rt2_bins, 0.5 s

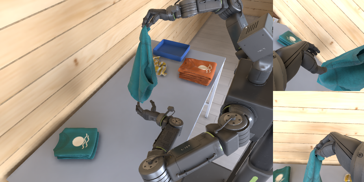R 553 -28 582, 46 59 -67, 89 -30 34, 0, tips 11 34 105, 18 41 105, 4 43 106, -10 38 102, -24 39 92. L 478 117 246, 67 -74 -4, -74 -68 0, 53, tips 12 -7 104, 17 -72 106, 3 -72 105, -11 -72 102, -24 -74 92. Base. Camera 131 719 981, 40 -61 -68, -86 -51 -5

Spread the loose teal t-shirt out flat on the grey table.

0 129 128 128 128 127 127 255 128 128 128 128 128 128 128 128 128 128 128 128 128 128 128 129 126 128 128 128 132 86 128 128 128 128 128 128 128 128 128 128 128 128 128 128 128 128 128 128
